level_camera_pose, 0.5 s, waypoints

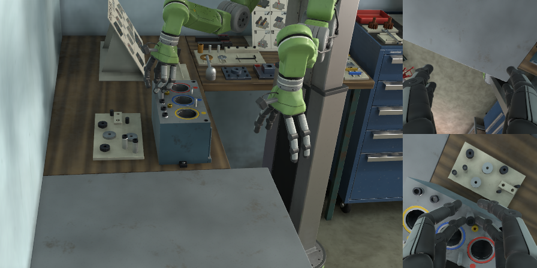R -94 824 1676, -20 97 -15, -60 0 80, 26, tips 18 -21 147, 18 21 146, -18 16 148, -18 -14 147. L 240 726 1215, 0 100 0, -52 0 85, 126, tips 18 74 147, 18 -74 147, -18 -74 147, -18 74 147. Base. Camera 1017, 3 51 86, 100 -6 0
R476706669480597485440500580026t500500500i500500500m500500500r500500500 L560682554500600500448500585126t500500500i500500500m500500500r500500500 B500500500

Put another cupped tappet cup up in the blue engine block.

R476711669480597485440499580026i500501500m500491497r500508497
